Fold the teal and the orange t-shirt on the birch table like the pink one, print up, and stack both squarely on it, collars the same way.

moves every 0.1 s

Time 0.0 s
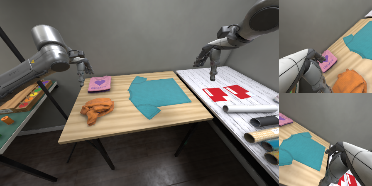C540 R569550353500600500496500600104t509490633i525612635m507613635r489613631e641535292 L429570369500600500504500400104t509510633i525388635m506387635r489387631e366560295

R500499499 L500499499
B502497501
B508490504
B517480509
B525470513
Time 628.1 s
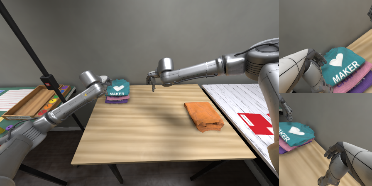C540 R517607401493600500470498596072t511507634i525595636m507596636r489597632e600528327 L442611398504598520498520402074t511494634i525404635m506404636r489404632e385597298

R468506503499501502500m500501500e474511514 L476499504493498500500
R466508503499502502500e471511514 L476500504493498500500
R466510504500502502500 L477503504494498499500
R468511504500501502500 L476506504494498499500
R472511504499501502500 L479508504494498500500
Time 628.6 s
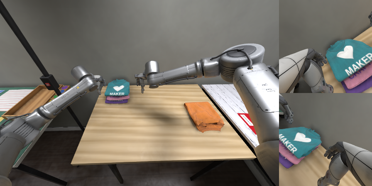C540 R501612403490599498473499596074t511506634i525596636m507597635r489597632e586534334 L430613400505600508501508400074t511494634i525404635m506404636r489404632e381592298

R476511503499502502500 L484508503494498500500e498492503
R481510502500502502500 L490508501495498500500
R487510501500501502500 L494508500497499500500
R493510499 L499507500498500500500
R497510499 L501508500
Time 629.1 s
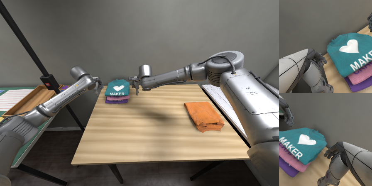C540 R491619404487599496475500597074t511506634i525596636m507597635r489597632e578540336 L424619401505600500504500400074t511494634i525404635m506404636r489404632e381590299

R498509499 L501508499
R498509499e495506501 L501508498
R499508498 L501508499
R499507499 L502507499
R500508499 L502507499
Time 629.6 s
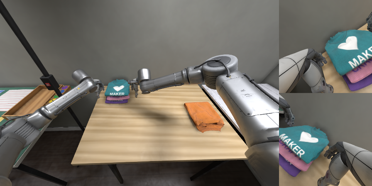C540 R489624404487599496475500597074t511506634i525596636m507597635r489597632e576544337 L424624400505600500504500400074t511494634i525404635m506404636r489404632e381592298

R500507499 L502507499
R500506499 L502506499
R500506499 L502506499
R501506499 L502506499
R501506499 L502505499
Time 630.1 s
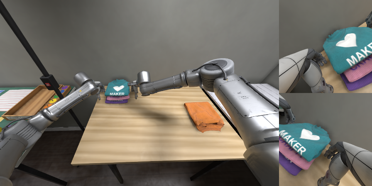C540 R489628404487599496475500597074t511506634i525596636m507597635r489597632e575547337 L425628400505600500504500400074t511494634i525404635m506404636r489404632e382594297

L502502499
L501500499
hold
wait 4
R502499499 L502498499
hold
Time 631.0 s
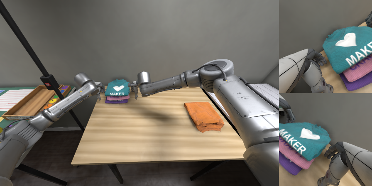C540 R489629404487599497475500597074t511506634i525596636m507597635r489597632e575548337 L425629401505600500504500400074t511494634i525404635m506404636r489404632e383595297

hold
hold
R500499499 L502499499
R499499499 L503499499
R498499498 L504499499
R497499498 L504499499
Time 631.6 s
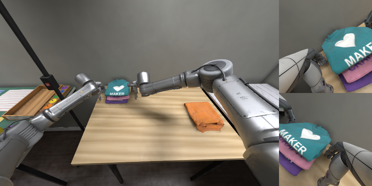C540 R488629404487599496475500597074t511506634i525596636m507597635r489597632e575548337 L426629401505600500504500400074t511494634i525404635m506404636r489404632e383595298

R496499499 L504499499
R496499499 L505499499
R496499498 L505499499
R497499499 L505499499
R497499499 L505498499
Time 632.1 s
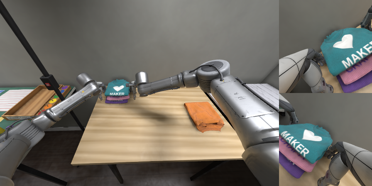C540 R486629404487599496475500597074t511506634i524595636m507597635r489597632e572549337 L428629401505600500504500400074t511494634i525404635m506404636r489404632e384595298

R497499499 L504498499
R497499499 L503499499
R498499499i501501500 L503499499
hold
R500499498500500501500
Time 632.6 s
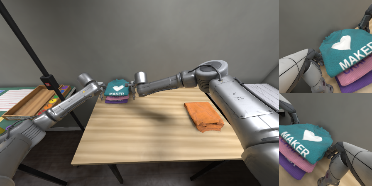C540 R485629404487599497475500597074t511506634i524595636m507597635r489597632e571549338 L429629401505600500504500400074t511494634i524404635m506404636r489404632e385596299

hold
Ri502502500
R500499499 Li501500500
hold
Ri501502499 L502499499
R499498499 L503499499
L503499499
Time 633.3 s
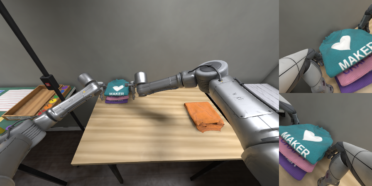C540 R484629404486599496476500597074t511506634i524596635m507597635r489597632e571549338 L430629401505600500504500400074t511494634i524404635m506404636r489404632e385596299

L503499499
L504499499i502500500
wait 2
Ri502501501
hold
R500499498
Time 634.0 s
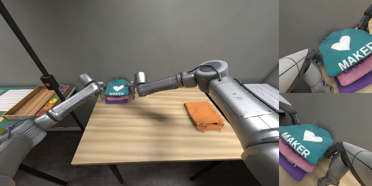C540 R484629404486599496476500597075t511506634i525597636m507597635r489597632e571549338 L430629401505600500504500400074t511494634i525404635m506404636r489404632e385596299

R500499497 L502499498
L502499497
R500498496 L502499496500500500500
R500498495 L501499496
R501499495e498498501 L501499496
